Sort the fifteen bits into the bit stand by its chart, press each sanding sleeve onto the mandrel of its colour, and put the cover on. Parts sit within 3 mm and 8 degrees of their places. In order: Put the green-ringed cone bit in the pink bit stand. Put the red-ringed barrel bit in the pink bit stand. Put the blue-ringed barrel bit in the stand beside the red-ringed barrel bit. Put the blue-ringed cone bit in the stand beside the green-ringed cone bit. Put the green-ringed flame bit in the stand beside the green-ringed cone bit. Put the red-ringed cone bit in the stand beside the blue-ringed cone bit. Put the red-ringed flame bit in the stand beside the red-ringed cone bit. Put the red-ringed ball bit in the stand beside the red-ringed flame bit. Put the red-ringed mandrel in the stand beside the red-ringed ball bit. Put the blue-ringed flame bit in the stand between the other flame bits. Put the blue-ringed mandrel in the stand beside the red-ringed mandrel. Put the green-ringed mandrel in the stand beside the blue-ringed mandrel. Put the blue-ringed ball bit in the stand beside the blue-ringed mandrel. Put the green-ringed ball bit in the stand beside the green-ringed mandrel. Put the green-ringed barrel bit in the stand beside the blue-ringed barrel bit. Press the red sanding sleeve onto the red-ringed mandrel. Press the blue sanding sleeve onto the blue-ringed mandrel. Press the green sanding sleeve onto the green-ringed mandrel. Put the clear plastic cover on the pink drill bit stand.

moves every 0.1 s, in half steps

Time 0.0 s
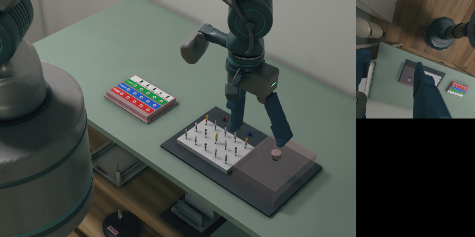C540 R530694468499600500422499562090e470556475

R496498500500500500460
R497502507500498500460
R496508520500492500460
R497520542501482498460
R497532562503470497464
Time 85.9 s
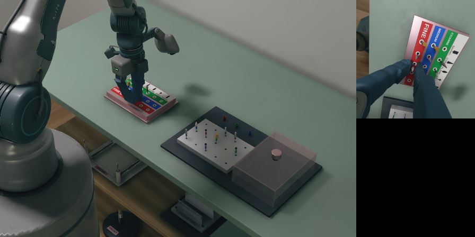C540 R473768583505600496568500573012e449619545

hold
hold
R498484499
R498470499
R499454497
R502450495500500500503
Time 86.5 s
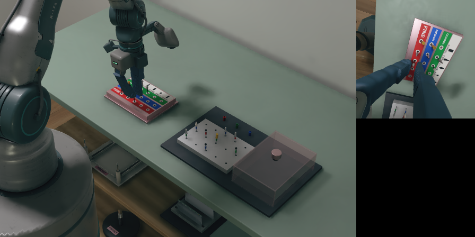C540 R473761583505600496568500573012e448616542

R522456479
R547470464
R569482448
R582492438
R586496433
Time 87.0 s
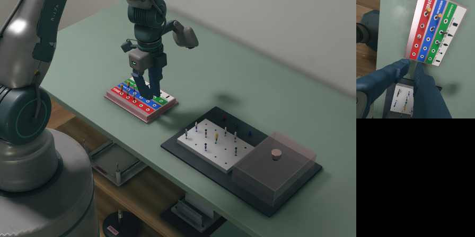C540 R488756571504600496568500573015e453612533

R586498433
R586496433
R586496433
R586498433
R584500434
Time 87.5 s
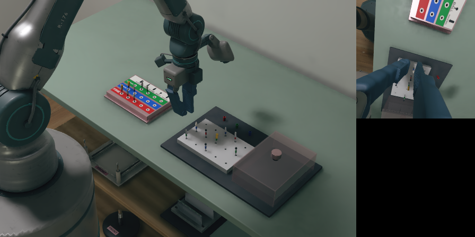C540 R510756554504600496568500573015e465612524

R573502443
R560504452
R540508469
R522508481
R506506492
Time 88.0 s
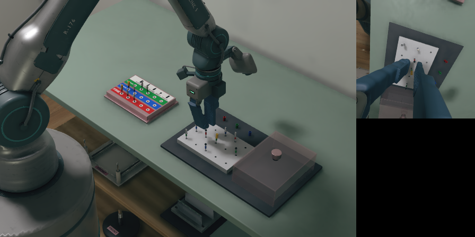C540 R522758545504600496568500573015e473615518

hold
hold
hold
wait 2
R497496503
hold
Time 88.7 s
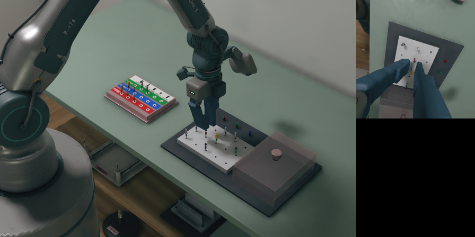C540 R522758546505600496568500573015e473615519

hold
hold
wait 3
R496506498497500497497
R496516500496500494500
R496526500495500496500
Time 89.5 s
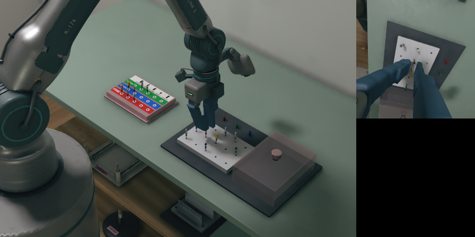C540 R522761546507600494568500573012e473616520

R497532497
R500530496
R500524496
R497514497
R497506497
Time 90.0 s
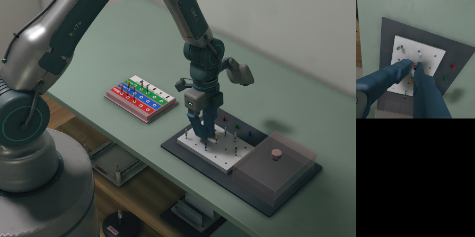C540 R522767545507600493568500573012e477620523

hold
hold
R498498499500500500488
hold
hold
hold
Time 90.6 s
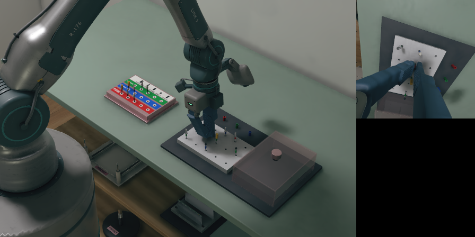C540 R522767545507600493568500573004e477621523

hold
hold
hold
hold
R496488500
R496476500
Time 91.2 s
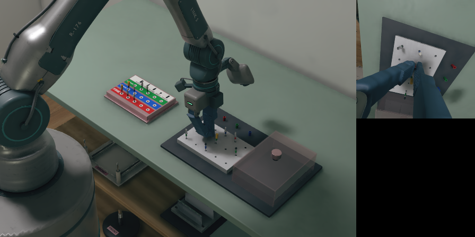C540 R522766545507600493568500573004e477620522

R496462500
R498452499
R498448499
R494448504
R474458519
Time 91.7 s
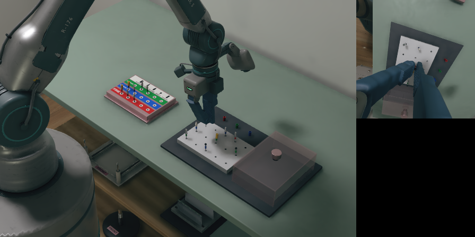C540 R521755545507600493568500573004e471614519

R449470536502500501500
R423484556
R410494565
R404498569501500503500
R404500569503500503500
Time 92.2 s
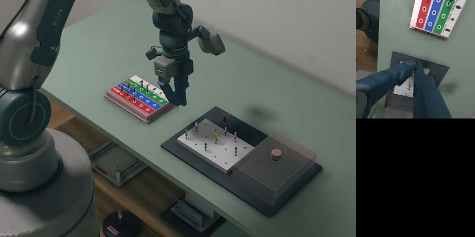C540 R501752561507600493568500573004e460610524

R404500569505500504500
R404500569
R413502562503500503500
R427506551
R450512535
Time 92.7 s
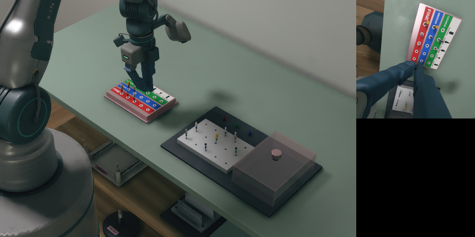C540 R480753576506600495568500573004e449610533

R471512520
R489506506
hold
R499498497
hold
hold
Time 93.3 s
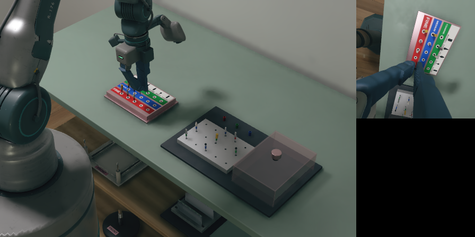C540 R477755578505600496569500573004e448611535

hold
R501498498
R502498496
hold
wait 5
R501508498
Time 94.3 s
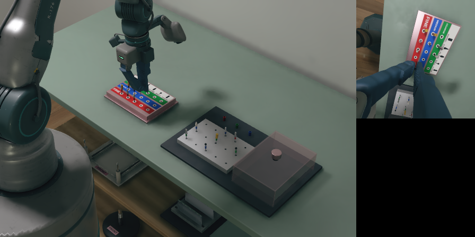C540 R478755578505600496568500573004e448611535

R501520498
R500532500
R500536500
R499532497
R499522497
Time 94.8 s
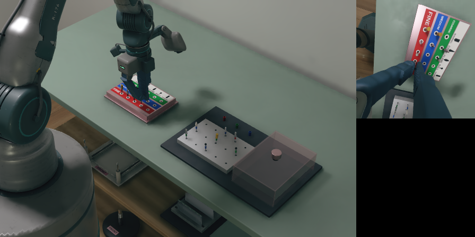C540 R478764578505600495568500573004e451616540

R499514497
R500510500
hold
R499500497
hold
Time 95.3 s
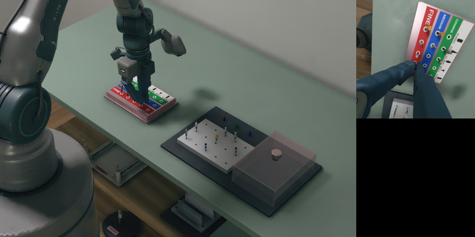C540 R478766578505600496568500573004e452617542

hold
R501504498
R501512498500500500510
R498510499500500500506
R498502499
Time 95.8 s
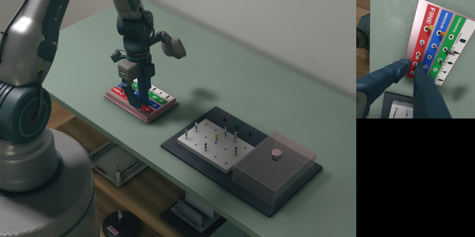C540 R478768578505600495568500573012e452618543

hold
hold
hold
R501484498
R501468498
R499454497
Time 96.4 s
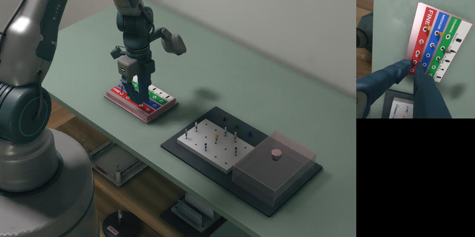C540 R478764578505600496568500573012e451617541

R502452495500500500503
R524458485
R549468469501500498500
R575482454
R587492447500500496500
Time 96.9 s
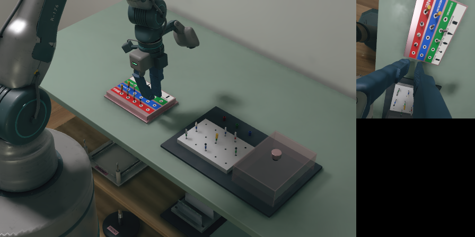C540 R489756571506600496568499573015e453611533

R595496444500500496500
R595496444500500496500
R596496442500500496500
R595498444501500494500
R595498444501500494500
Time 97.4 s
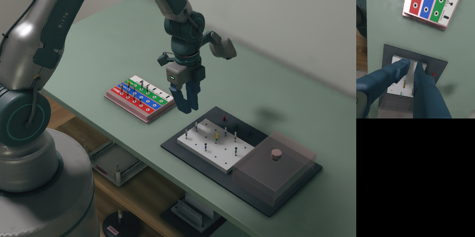C540 R514756557509600497568496573015e465613525

R595498444
R595498444498500495500
R590498446499500493500
R578500452
R565504461500500496500
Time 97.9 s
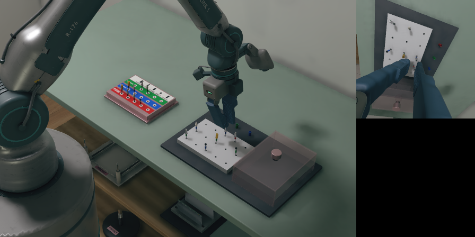C540 R537756544512599497568494573015e476617517

R544508474
R524508485
R508504492
hold
R497498501501500498500
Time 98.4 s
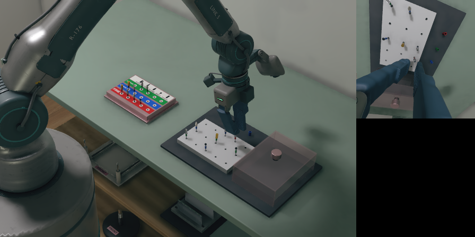C540 R542758541513599497568494573015e480619515

hold
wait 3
R496496500
R495496502
hold
R496498500
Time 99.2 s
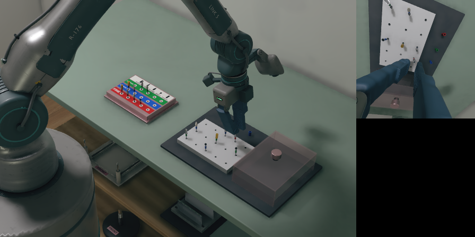C540 R541758541513599497568493573015e480619515

hold
hold
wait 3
R496504498495500496497
R496514498494500493500
R498526499
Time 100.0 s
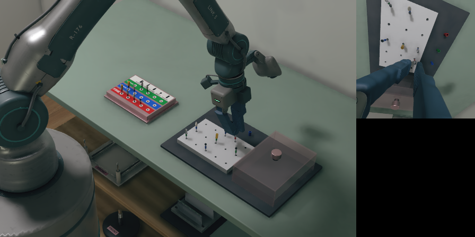C540 R541760541516599495568493573012e480620516

R503532499499500497500
R503530497
R501522498
R499512497
R497506497
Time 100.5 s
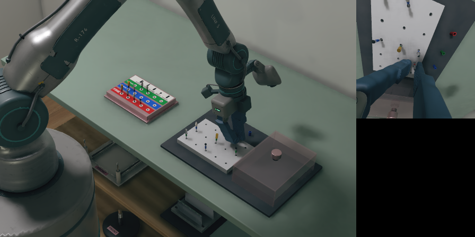C540 R542767541516599495568493573012e484624518

hold
hold
R498498499500500500488
hold
hold
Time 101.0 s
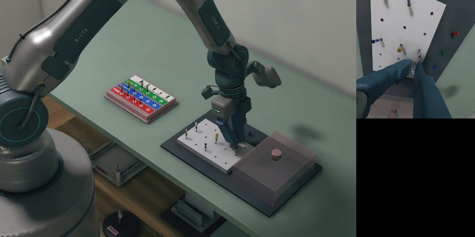C540 R542767540516599495568493573006e484625518

hold
hold
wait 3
R497486501
R497476501
R496460500
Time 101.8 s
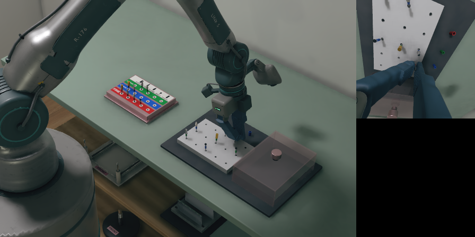C540 R542765540516599494568493573004e483623518

R496452500
R497446501
R495450502
R472458514
R443470530
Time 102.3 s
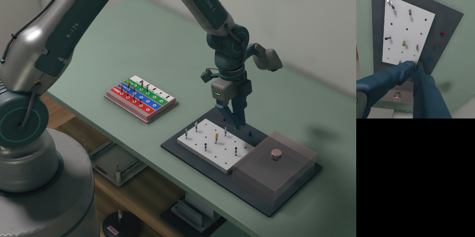C540 R540754541516599495568493573004e476616515

R416484546
R404494554501500503500
R396498557
R394500556503500503500
R394500556
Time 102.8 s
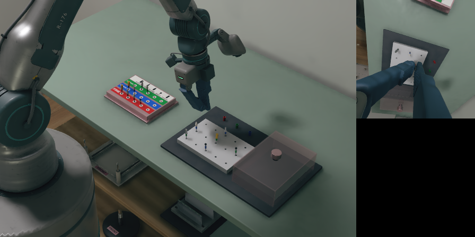C540 R516752555516599495568493573004e463611522

R396500557503500503500
R396500557
R397500555503500503500
R408504549
R420508541503500503500
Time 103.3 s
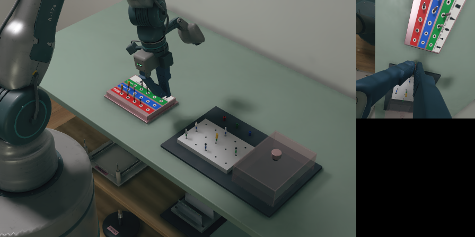C540 R491752569515599496568493573004e451608529

R446512528
R469512515
R489506506
R496500500
hold
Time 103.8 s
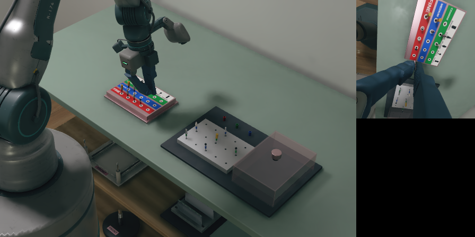C540 R483755574514599497568493573004e448609533

hold
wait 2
R501498498
R503498497
hold
hold
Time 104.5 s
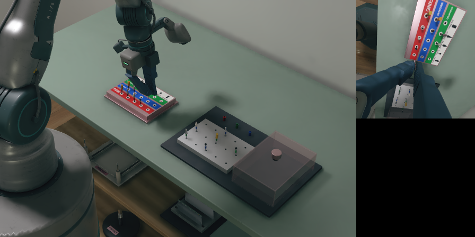C540 R484755573514599497568493573004e448609533

hold
R498498499
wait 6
R499508497
R499520497
R499532497
R499536497
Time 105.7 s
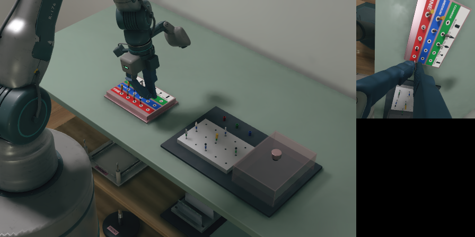C540 R484759573513599497568493573004e450612535

R499532497
R499522497
R498514499
R498510499
R498506499
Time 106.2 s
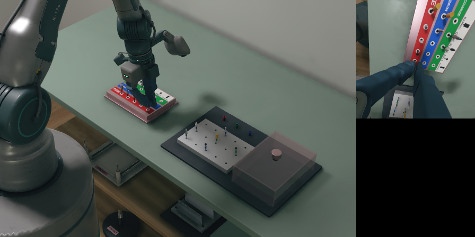C540 R483765573513599497568493573004e452615539

hold
R501498498500498500500
hold
hold
R499504497
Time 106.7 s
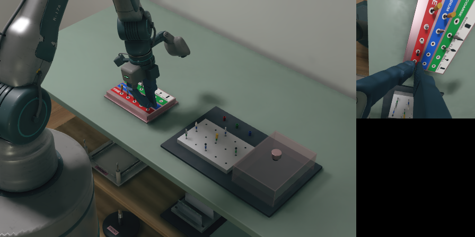C540 R483765573513599497567493574004e453616539

R499512497500500500510
R499510497500500500506
hold
hold
hold
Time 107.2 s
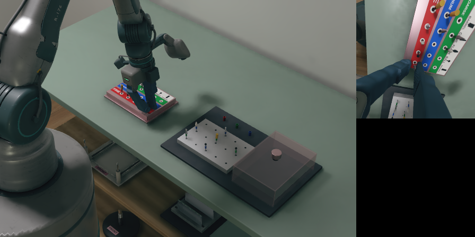C540 R483767573513599497567493574012e453617541

hold
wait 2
R500484500
R500470500
R498456499
R500450496500498500503
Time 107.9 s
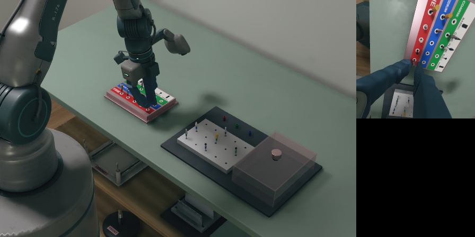C540 R483762573513599497567493574012e451614538

R508458492500486500500
R517472486499472502500
R523486482499464502500
R526492481499462502500
R524496480499462502500
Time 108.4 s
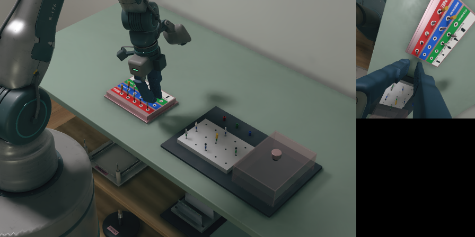C540 R488756570512599500548494587015e452610531

R524496480499462502500
R526496481499462502500
R525496483499462502500
R526498481498462499500
R524498480498462499500
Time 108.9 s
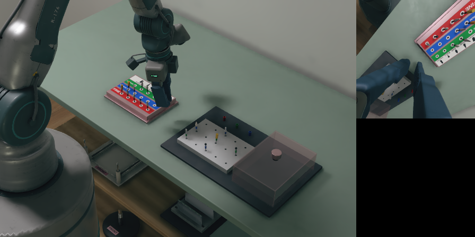C540 R494756566510599503516496599015e456609527

R524498480497462501500
R524498480499462502500
R524500480497462501500
R524498480497462501500
R523498482497462501500
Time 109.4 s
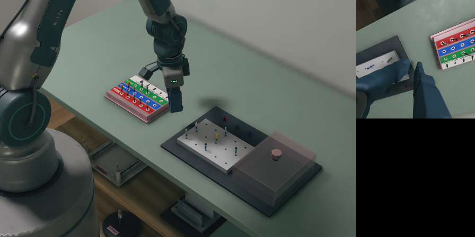C540 R501756561508600504482497598015e460610524

R524498480498462499500
R526498481498462499500
R526498481498462499500
R524500480497462501500
R522502479497462501500
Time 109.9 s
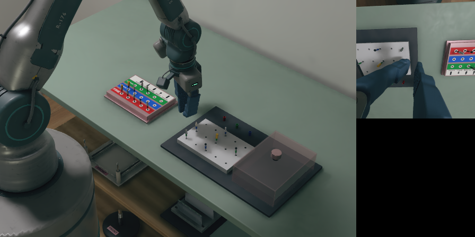C540 R508756556505600505450498586015e465611521

R524502480498462499500
R523504482498464499500
R520506485498472499500
R514508489498482499500
R508506492498490499500
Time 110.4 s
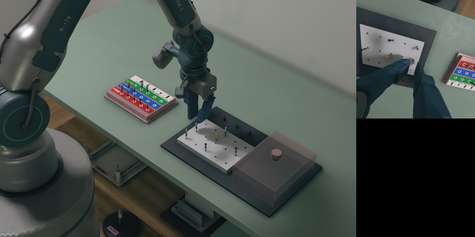C540 R513758552504600505428499569015e469613519

hold
hold
hold
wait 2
R496496500
hold
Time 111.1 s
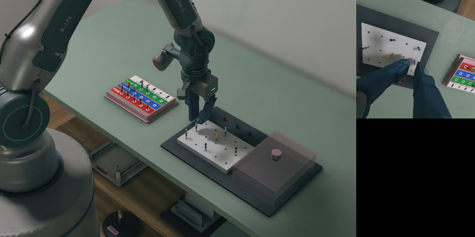C540 R514759552504600505427500568015e470613519

hold
R497498501
hold
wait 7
R500504500500500500497
R504512502
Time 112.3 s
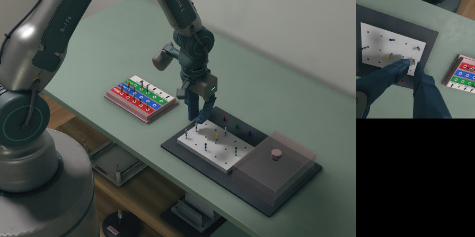C540 R514759552504600504427500568015e470613520

R504526502
R501532503
R500532500
R501522498
R502514496
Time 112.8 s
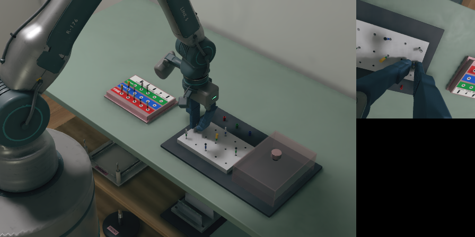C540 R515766552504600504427500568012e474618523

R502506496
hold
hold
R497498501500502500488
hold
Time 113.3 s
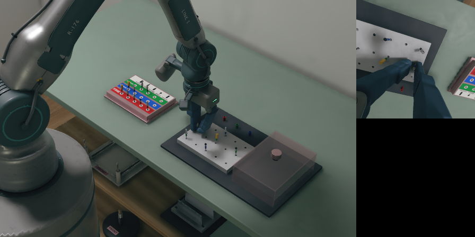C540 R515767552504600504427500569012e475619523

hold
hold
hold
hold
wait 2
R499488497
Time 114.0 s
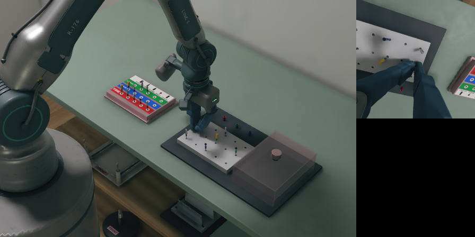C540 R515768552503600505427499569005e475619523

R498476499
R498460499
R496452498
R498448499
R494450504
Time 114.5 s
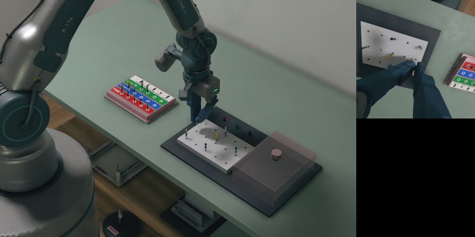C540 R515758552504600505427500569005e470614519

R476458520
R454470541
R431484561
R417494573501498498500
R413498577
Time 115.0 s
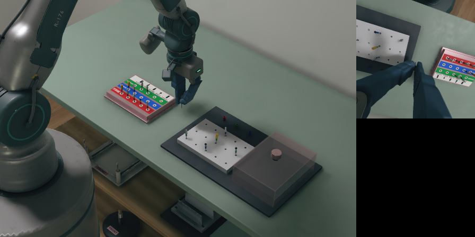C540 R503752564505600504427501569005e460610523

R413498577
R413500577
R416502576
R424504567
R435506557
